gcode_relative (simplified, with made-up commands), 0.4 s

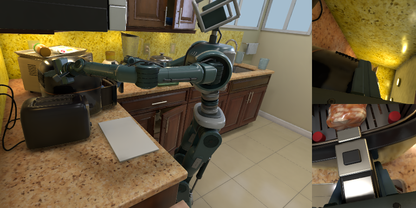R 596 -90 101, 38 42 -82, 73 -68 0, 36. L 792 272 268, 94 -18 -30, 28 -10 95, 0. Base. Camera 215 1058 549, 7 -90 -42, -99 -11 8

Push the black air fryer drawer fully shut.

T1 G91 G1 X42.7 Y46.6 Z-0.1 A0.0 B0.0 C0.3 S25.9
T2 G91 G1 X0.3 Y-0.5 Z0.2
